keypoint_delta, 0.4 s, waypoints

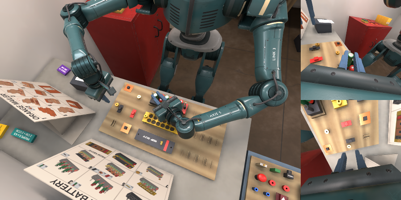R -249 559 298, 1 100 0, -40 0 -92, 28. L -42 588 307, -51 29 81, 85 0 53, 17. Base. Camera 701, -10 89 44, 99 11 0

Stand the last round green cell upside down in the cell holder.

R500500501 L500510500486500491514500509 B500500500
